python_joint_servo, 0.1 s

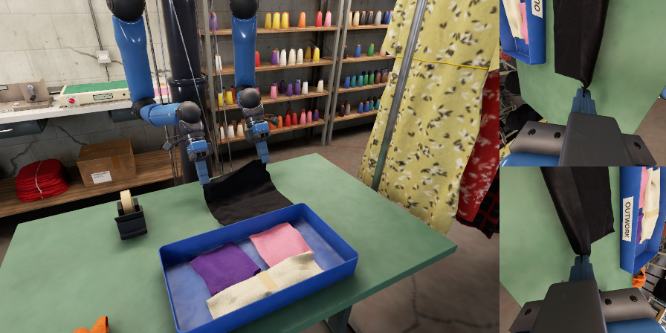R joints -20 -8 114 -11 -75 -69, 484 -112 79, 54 0 -84, 84 0 54, 2. L joints -21 -11 119 -11 -77 -70, 463 116 93, 54 0 -84, -84 0 -54, 2. Torso joints 716. Base. Camera 1225 -290 548, -79 36 -49, 42 91 -1
right.servo_j([-0.355, -0.140, 1.987, -0.200, -1.311, -1.213])
right.gripper.move(0.002)
left.servo_j([-0.362, -0.193, 2.080, -0.197, -1.347, -1.222])
left.gripper.move(0.002)
torso.move(0.716)
base.move(0.000, 0.000, 0.000)

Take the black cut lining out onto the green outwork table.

right.servo_j([-0.373, -0.190, 1.980, -0.215, -1.245, -1.191])
right.gripper.move(0.003)
left.servo_j([-0.385, -0.255, 2.065, -0.219, -1.259, -1.180])
left.gripper.move(0.003)
